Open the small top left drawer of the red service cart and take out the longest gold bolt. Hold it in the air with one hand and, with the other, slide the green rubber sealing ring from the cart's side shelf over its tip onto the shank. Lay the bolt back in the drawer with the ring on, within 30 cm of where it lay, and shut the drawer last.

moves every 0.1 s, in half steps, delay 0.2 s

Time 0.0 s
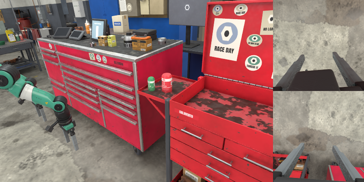C527 R401669437500600500428500570080e359564430 L330669507500600500572500430080e287564499

hold
R523502485496498488500e504494500 L524494526506496490500
R561506464488496470500e498502495 L559484568516492474500e504490519
R582504455484494457500e476532491 L579476591522490466500e484514519
R577500461485492460500e458550488 L572474586519490467500e473528515
R564494469488492465500e465538491 L555474573517490472500e478522513
R564488473488492463500e479522494 L555470573517492472500e492504516
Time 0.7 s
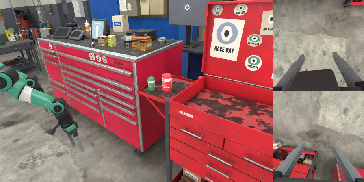C527 R412669431519598493428518567080e358566428 L340666519515598510575495434080e287564501

R575478473487488456500e478522491 L567458588522492466500e495500519
R583468474487484450500 L574444604524490460500
R584456481487480446500 L575430611526490454500
R580446492488476444500 L572418612526492454500
R568440507489472446500 L561412609528494455500
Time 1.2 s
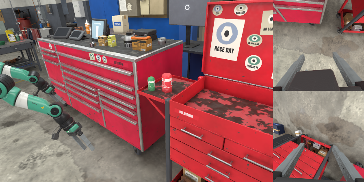C527 R429664425551585488433548557080e351573426 L355656539540588527577484438080e284566506

R557434518490468449500 L559400609529494453500
R544430530492464450500 L548392602529496453500
R528432539492464454500 L541390593528498455500
R512442541494466461500 L528400577525500463500
R501452541495470468500 L519410561521502467500
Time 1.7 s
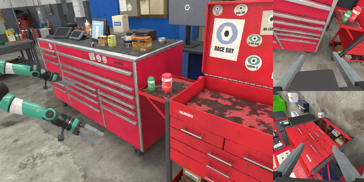C527 R443650428583556499448577536080e343579424 L369633565566560545571470436080e280567512

R495458541495470474500 L514416553520502471500
R485456550495466474500 L509404553523504468500
R474456563495458474500 L509384559527504463500
R462464565493458478500 L501386554528506466500
R459474557494462483500 L496398539524508471500
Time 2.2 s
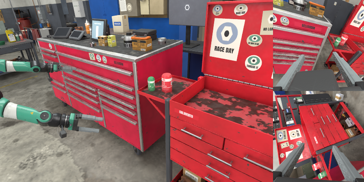C527 R443638439592535520462590520080e336584422 L374610579580531552561464429080e277568517

R460482549494468487500 L492412527522510476500
R456486547495468490500 L487410523522512476500
R440490556494462489500 L481388522529516470500
R422496564491454490500 L468366516536520467500
R409506563488450493500 L454356502545528468500
